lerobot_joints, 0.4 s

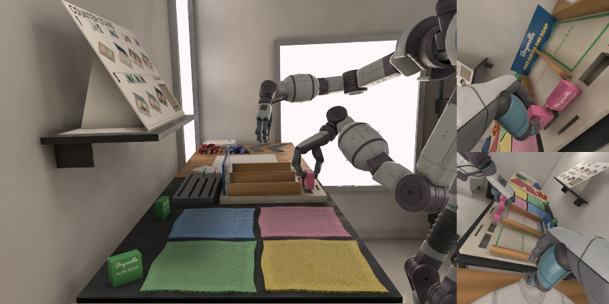R joints 60 71 -47 87 109 -70 -65, 644 -487 178, 1 -1 -100, 34 94 0, 25, tips 21 35 153, 30 81 155, 6 81 155. L joints 34 -2 -59 110 -41 -115 29, 498 -105 93, 6 51 -86, -100 0 -8, 22, tips 22 -34 153, 30 -75 154, 6 -77 154. Torso joints 527. Base. Camera 703 1246 434, 7 -98 -18, -100 -6 -4
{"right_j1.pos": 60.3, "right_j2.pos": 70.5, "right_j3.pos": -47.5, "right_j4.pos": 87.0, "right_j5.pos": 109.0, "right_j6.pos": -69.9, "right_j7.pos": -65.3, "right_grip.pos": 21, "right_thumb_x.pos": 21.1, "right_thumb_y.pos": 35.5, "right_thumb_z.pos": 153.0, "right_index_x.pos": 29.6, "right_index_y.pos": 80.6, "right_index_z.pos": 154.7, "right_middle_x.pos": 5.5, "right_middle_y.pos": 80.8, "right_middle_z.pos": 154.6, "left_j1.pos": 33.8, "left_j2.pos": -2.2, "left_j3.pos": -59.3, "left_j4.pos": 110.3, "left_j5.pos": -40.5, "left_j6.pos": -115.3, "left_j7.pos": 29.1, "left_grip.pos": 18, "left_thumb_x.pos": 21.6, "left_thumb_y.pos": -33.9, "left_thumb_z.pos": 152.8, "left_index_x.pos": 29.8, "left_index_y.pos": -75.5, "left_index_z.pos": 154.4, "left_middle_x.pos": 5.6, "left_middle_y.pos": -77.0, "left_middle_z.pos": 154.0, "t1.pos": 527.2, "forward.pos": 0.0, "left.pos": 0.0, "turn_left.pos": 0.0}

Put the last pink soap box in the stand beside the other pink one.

{"right_j1.pos": 60.3, "right_j2.pos": 70.5, "right_j3.pos": -47.5, "right_j4.pos": 87.0, "right_j5.pos": 109.0, "right_j6.pos": -69.9, "right_j7.pos": -65.3, "right_grip.pos": 21, "right_thumb_x.pos": 21.3, "right_thumb_y.pos": 35.5, "right_thumb_z.pos": 153.0, "right_index_x.pos": 29.6, "right_index_y.pos": 81.5, "right_index_z.pos": 154.8, "right_middle_x.pos": 5.6, "right_middle_y.pos": 80.9, "right_middle_z.pos": 154.6, "left_j1.pos": 33.7, "left_j2.pos": -2.9, "left_j3.pos": -58.3, "left_j4.pos": 108.6, "left_j5.pos": -39.7, "left_j6.pos": -115.3, "left_j7.pos": 29.1, "left_grip.pos": 6, "left_thumb_x.pos": 22.7, "left_thumb_y.pos": -51.0, "left_thumb_z.pos": 148.2, "left_index_x.pos": 29.4, "left_index_y.pos": -64.3, "left_index_z.pos": 150.9, "left_middle_x.pos": 5.8, "left_middle_y.pos": -72.6, "left_middle_z.pos": 152.4, "t1.pos": 527.2, "forward.pos": 0.1, "left.pos": 0.0, "turn_left.pos": 0.0}
